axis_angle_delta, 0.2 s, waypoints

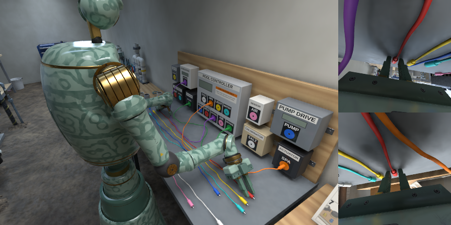R 432 -447 16, 0 -71 -71, 100 1 -1, 21. L 425 406 16, -3 71 -70, -100 -2 2, 21. Base. Camera -37 -734 655, 38 79 -48, 89 -46 -6

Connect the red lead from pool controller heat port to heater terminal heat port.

right position: 0.0 0.0 -0.3; rotation: 0.77 0.62 0.14 0.2; gripper: 2.1
left position: 0.0 0.0 -0.3; rotation: -0.54 0.84 -0.06 0.4; gripper: 2.0
base: 0.0 0.0 0.0
